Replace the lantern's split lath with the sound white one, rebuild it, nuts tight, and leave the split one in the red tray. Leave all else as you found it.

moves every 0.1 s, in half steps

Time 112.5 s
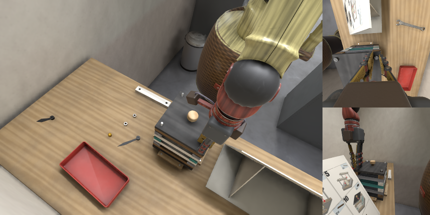C556 R538621307500600500437500422020e572475370

R499498504500626500500
R499498504500626500500
R500496502500626500500
R500496502500624500500
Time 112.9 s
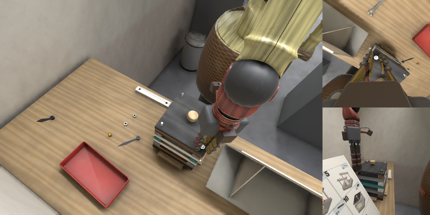C556 R538622307500600500400500501020e572475370

R500496502500626500500
R501496504500626500500
R499496504500626500500
R499496504500624502500
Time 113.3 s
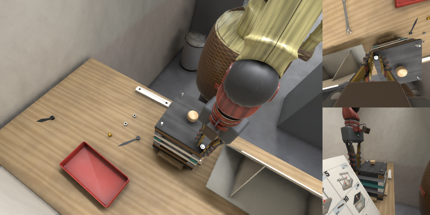C556 R538621307500600500438500579020e572475370

R500498502500626502500
R500498502498626500500
R500498502498626500500
R499496504500624500500
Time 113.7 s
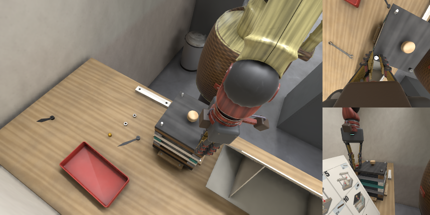C556 R538622307500600500523500597020e572475370

R501496504500624500500
R500496502500622500488
R500496502500610502500
R499496504500590502500
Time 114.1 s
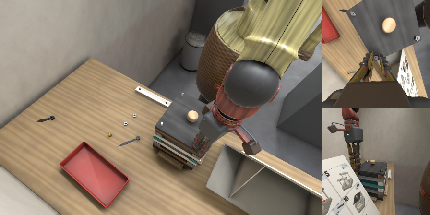C556 R538622307500600501587500550020e572475370

R499496504498552500500
R501498504498520500500
hold
R500498502
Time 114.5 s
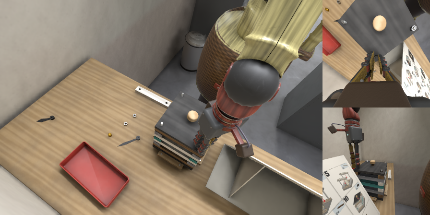C556 R538621307500600500593500536013e572475370

hold
hold
R500498502500452500500
R500498502500402500500
R500498502500378498500
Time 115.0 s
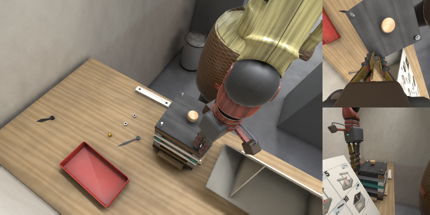C556 R538621307499600500577500564012e572475370

R500498502500378498500
R501498504500380498500
R501498504500378500500
R501498504500378500500
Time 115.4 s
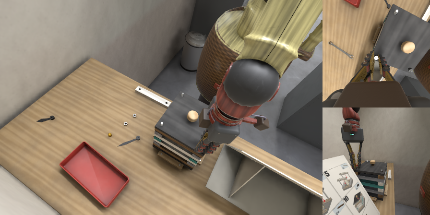C556 R538621307500600500501500600012e572475370

R501498504500378500500
R501498504502378498500
R501498504502378498500
R501498504500378500500
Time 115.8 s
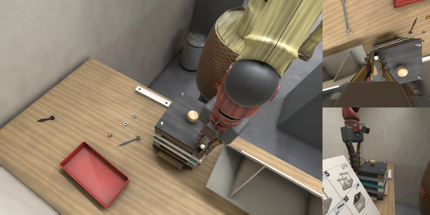C556 R538621307500600500424500565012e572475370

R501498504500378500500
R501498504500378500500
R501498504502378500500
R501498504500378500500
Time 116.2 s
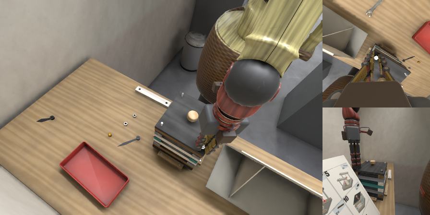C556 R538621307500600500401500483012e572475370

R499498504500378498500
R499498504500378498500
R499498504500378500500
R499498504500378502500
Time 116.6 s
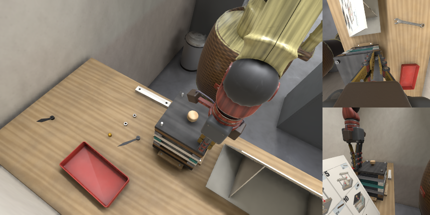C556 R538621307500600500449500414012e572475370

R499498504500378500500
R499496504500378500500
R499496504500378500500
R499498504500378500500
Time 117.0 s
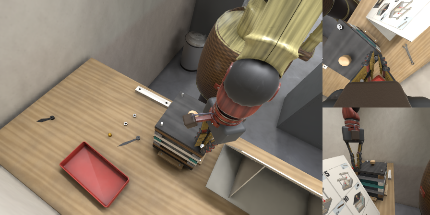C556 R538621307500600500534500406012e572475370

R499498504500386500510
R499498504500426500507
R498498502500470500500
hold
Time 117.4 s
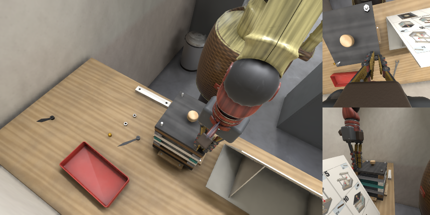C556 R538621307500600500578500437012e572475370

hold
hold
hold
hold
hold
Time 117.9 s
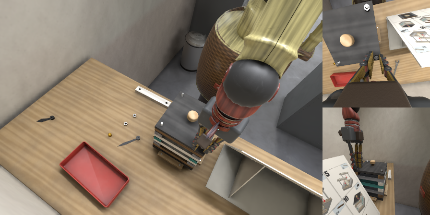C556 R538621307500600500578500437020e572475370

R501496504
R501496504
R501496504
R501496504
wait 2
R501496504500550500500
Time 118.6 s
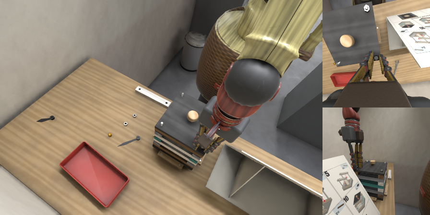C556 R538621307500600500576500435020e572475370

R501496504500600500500
R500498502500624500500
R498498502500624502500
R498498502500626502500
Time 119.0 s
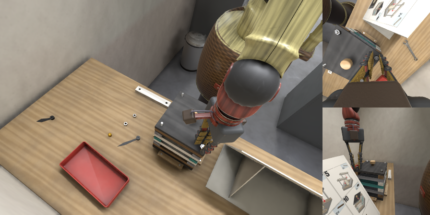C556 R538621307500600500500500400020e572475370

R501496504498626500500
R501496504498626500500
R501496504500626500500
R500496502500626500500
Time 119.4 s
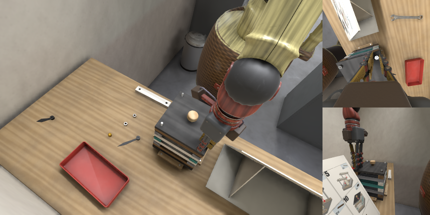C556 R539621307500600500421500438020e572475370

R498498502500624500500
R499498504500624500500
R499498504500626500500
R501496504500626500500
